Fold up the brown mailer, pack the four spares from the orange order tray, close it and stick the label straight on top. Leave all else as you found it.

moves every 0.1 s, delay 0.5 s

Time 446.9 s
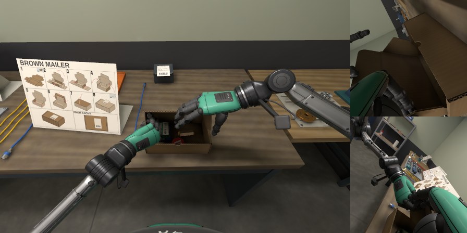C547 R515581317465594500406465498096t515488623i521606624m504606626r488607621l472603603e614561266 L478599338492523597401508489000t515476624i519465619m505462620r487453622l473451609e407592223 E500546

L489506477494507492500t501505500i501476504m499481503r500482500l499483500
Rr499500501 L481508473492508491500t500509501i501474504m499477504r500476501l500483501
Rl500503498 L470508475490507490500t500512501i501471503m500477504r500477500l500481501
Rr499499500 L461507481487504490500t500514501i501475502m500479503l500482500
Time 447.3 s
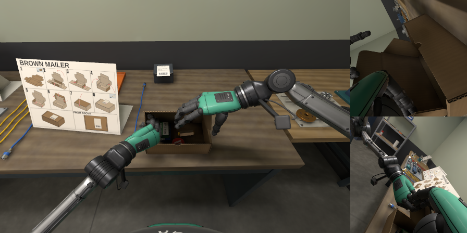C547 R515582317465594500406465498096t515488623i521606624m504606626r488607621l472604602e614561265 L478599336492523597401509490003t514479624i519463620m505460620r487451622l473449609e407591222 E500546

L455504491484501492500t500515500i500477500m500480502r500484499l500482500
Rl499503498 L455501502483498495500t500516500i500480500m500479501r500483500l501483498
Rr499499500l499504498 L462497516482495497500t500516499i500482500m500477500r500481500l501485496
L471494525483493499500i500485500m500477500r500483500l501488495
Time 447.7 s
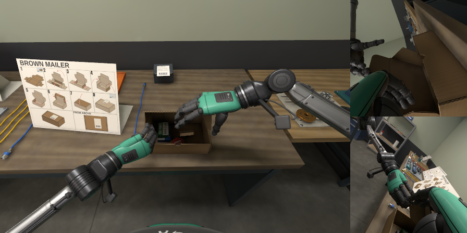C547 R515581317465594500406465498096t515488623i521606624m504606626r488608622l472603603e614561266 L473602326506532594402520499031t515486624i521439624m504439623r487431623l472432610e394581218 E500546

L483492527485492502500i500490499m500484499r500486499l500491496
Rl500501499 L492492525488493503500i500493498l499492496
Rl501500500 L495492524490493503500e499499521
Re501497501 L496491525489493503500m500499500e504515517
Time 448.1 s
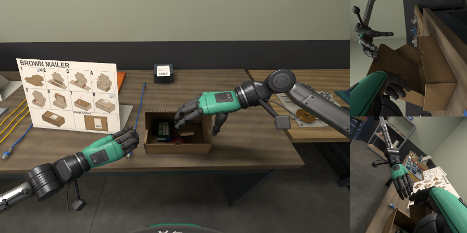C547 R515581317465594500406465498096t515488623i521606624m504606626r487607622l472603603e614561266 L456604323512552584405530495078t515505625i521410626m504414626r487410622l473410609e378557220 E500546

R500500500 L501490527488493503500e510531519
Rl501500500 L506488529487493503500e516541525
Rl501499500 L511489530485491504500e524546536
Rl501499501 L516489531484490505500
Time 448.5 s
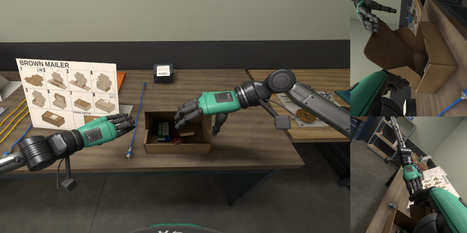C547 R515582317465594500406465498096t515488623i521606624m504606626r487607622l471606601e614561265 L449602333502569572406525479096t515512623i521398626m504394625r487394622l472398603e374545232 E500546

Rr500500499 L520489530484491506500
Rl501498501 L524491528484491506500
L528493525484490505500
Rr500501500l501497502 L527495521486491505500
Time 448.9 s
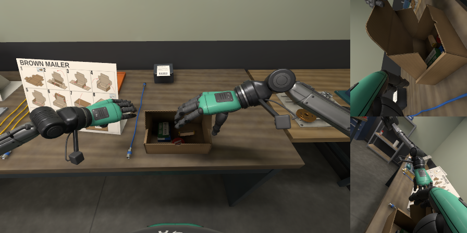C547 R515581317466594500406466498096t515488623i521606624m504606626r487607622l471606601e615560266 L449598344492581558408516465096t515512623i521398626m504394625r487394621l472396602e378556241 E500546

Rl501500500 L517497511492495503500
Rr500500501l501499501
Rl501498501 L499500499
Rl501498501
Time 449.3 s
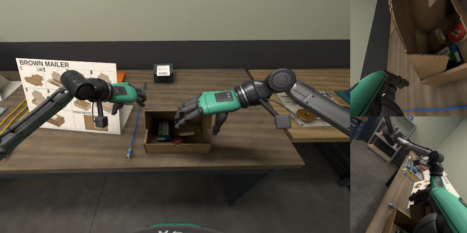C547 R515581317466594500406466498096t515488623i521606624m504606626r487606621l472605601e615560266 L457595355479591535413498451096t515512623i521399626m504394625r487394621l472396602e392570263 E500546

hold
Rl501498501
L501500501
Rl501497502
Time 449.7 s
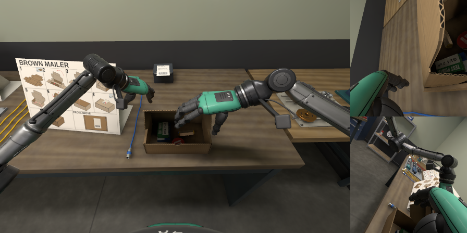C547 R515581317465594500406465498096t515488623i521606624m504606626r488607621l472605602e614560266 L463594359474594523416490446096t515512623i521399626m504394625r487394621l472396602e403571276 E500546

Rr499500500
Rl501498501
Rl501499500
hold
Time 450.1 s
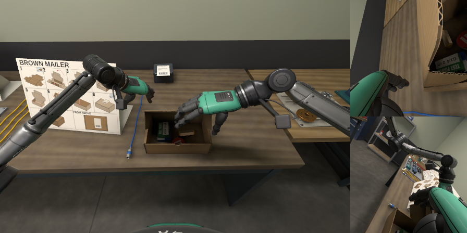C547 R515581317465594500406465498096t515488623i521606624m504606626r488607622l472604602e615560266 L463594359474594524416490446096t515512623i521399626m504394625r487394621l472396602e403571275 E500546

R501507494 L507500503497498501500
R501515487499500499500r499501500l501501499 L516500507494496502500
R501523482 L526501511491495503500
R502527480500500498500l500502499 L532502513488493504500
R502532479501501496500r498500500l499502499 L535505512486492505500
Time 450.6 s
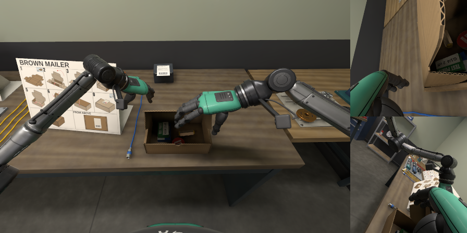C547 R515581317465594500406465498096t515488623i521606624m504606626r488607622l472602603e615560266 L463594359474594524416490446096t515512623i521399626m504394625r487394621l472396602e403571276 E500546

R502535480501501494500l499502499 L535507511486491505500
R501537482502501492500 L534510509486491505500
R501538485502501490500l499500500 L532512506486491505500
R501537489502501489500 L527515502487492505500
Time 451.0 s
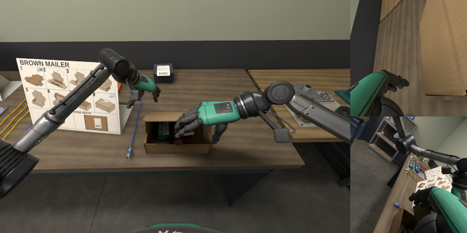C547 R515588312466594500406466498096t515488623i521606624m504606626r488607622l473602603e617561262 L470595363470595512420482443096t515512623i521399626m504394625r487394621l472396602e410571283 E500546

R501533493503501489500r498498500 L521518499489492504500
R500530497505501488500 L514518495492493503500
R500529501507501486500r498499500 L507516492494495502500
R499526505510501487500 L502511491496497502500
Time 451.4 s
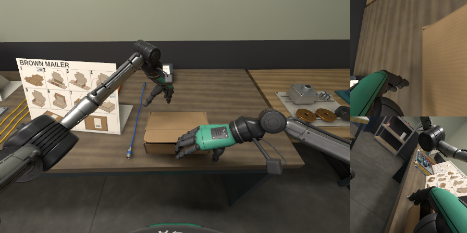C547 R516602304475597503403475497096t515488623i521606624m504606626r488608621l472606601e619561257 L484599366463592487430464439096t515512623i521399626m504394625r487394621l472396602e430566295 E500546

R499522506513501490500l499500500 L501504492497499502500
R500518509513500493500 L501500494498500502500i501496499
R501516511511500496500r497501500
R500512510508501497500r497502500 Li503498500
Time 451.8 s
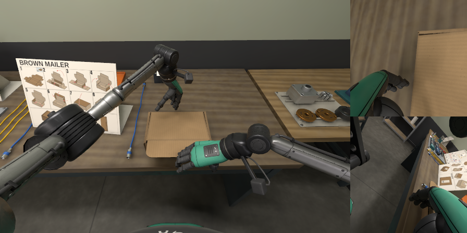C547 R517616301491599510400491497096t515488623i521606624m504606626r487606622l472605602e617564256 L492605364461587469439450438096t515512623i521399626m504394625r487394621l472396602e445561299 E500546

R500505509505501499500 L500501499i504499500
R501499509504501501500r497502499l497500500 Li504501501
R501496510505501504500 Li505503502
R501491510506501508500l496500500 Li505506503
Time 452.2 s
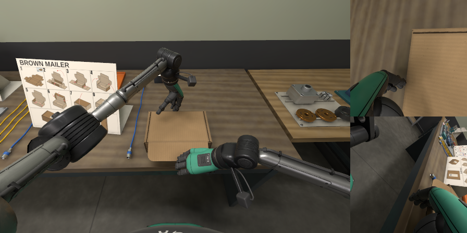C547 R517625304503596527400504497096t515488623i521606624m504606626r488605622l473604602e614569257 L493607362459584465442447438096t515512623i518394624m504394625r487394621l472396602e447562299 E500546

R501487511507501511500l496501500 Li505508504
R500485513507502512500l495501500 Li506509504
R500486515505503513500r495501500 Li506511504
R500486517501502513500r495501500 Li507512505
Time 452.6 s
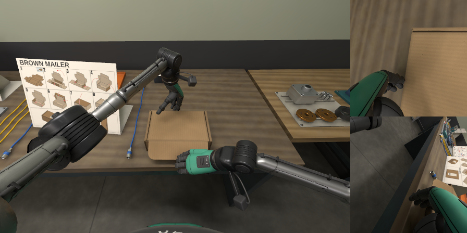C547 R517627307502594535400504497096t515488623i521606624m504606626r488607622l474604602e614570255 L493607362459584465442447438096t515512623i518388622m504394625r487394621l472396602e447562299 E500546

R500486519498501512500l496498501 Li507512505
R500488519493500512500 Li506512504
R500492517488499512500l497497502 Li505512504
R500494513490499509500r499500500l497497502e498497511
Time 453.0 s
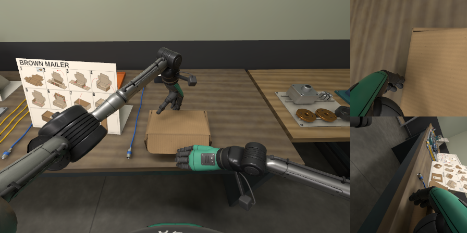C547 R516622310488589543401489496096t515488623i521606624m504606626r488607621l473606601e617566252 L493607362459585466443447438096t515512623i518389622m504394625r487394621l472396602e447562299 E500546

R501496508r501500500l497496502
R501498503r502499500l497496502 Li502502501
R501498501499501501500r502499500l497496503 Li502500500
Rr502500500 Li501499500
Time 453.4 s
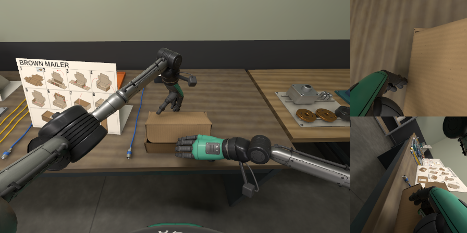C547 R515617316473588538404472496096t515488623i521606624m504606626r485607621l471606601e619562254 L493607362459584465442447438096t515512623i523397625m504394625r487394621l472396602e447562299 E500546

R501499502r501500500l497497502 Li501500500
Li501500500
Rl497498501 Li500499500
R501500502496499500500 L500500498500499499500
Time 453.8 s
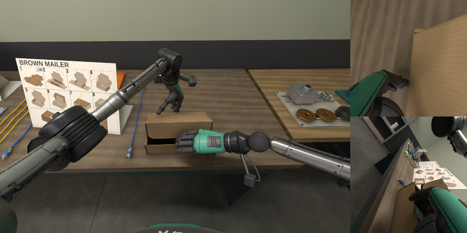C547 R515616318467589532406466497096t515488623i521606624m504606626r486607621l472604602e618561257 L493607361459584465442446438096t515512623i523399626m504394625r487394621l472396602e447562298 E500546

R501500502492496500500 L500500495501498498500i500498499
R500501503492496500500 L499501495502498497500i500498499
R499505503 L498502496504499496500
R500506502 L497503497505500494500i501500500
R500505501l498498501 L497504497506501493500
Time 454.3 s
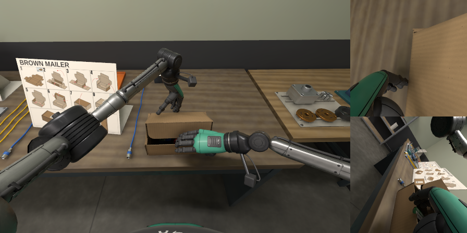C547 R515616318467589532406466497096t515488623i521606624m504606626r487607621l472604603e618562257 L493607361459584465442446439096t515512623i523397625m504394625r487394621l472396602e447562299 E500546

L497504496507500493500
L497505496508500493500
R501497501 L496507497508500493500
R500496501l497501499 L495508497507500493500
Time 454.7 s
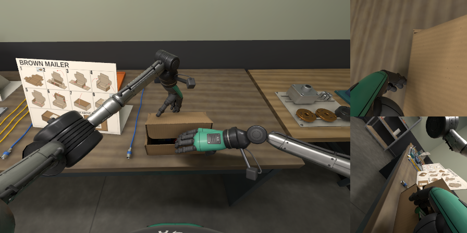C547 R515617318466591523406466495096t515488623i521606624m504606626r487607621l472603603e616563259 L492608360463587467442451435096t515512623i521394624m504394625r487394621l472396602e443565297 E500546

R500494499l496501499 L495508497507501492500t500498501
R500493497l496501499 L495509497507501493500t499497501
R500493493l495501500 L496509497507501493500i501502501
R500493488 L497509498507501493500t498496501
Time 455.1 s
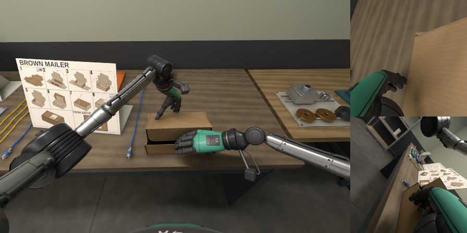C547 R515619318466591523406466495096t515488623i521606624m504606626r487607621l473601604e616564259 L492609359472593476438464431096t515513623i521394624m504394625r487394621l472396602e435571293 E500546

R500493482l496500500 L497508499506501494500i502503501
R500494477l501501500 L497506499505500496500t497496501i502504501
R501494477l502503499 L497505499504500497500t497495502i502504501
R501495480 L498505499503501497500i501505502
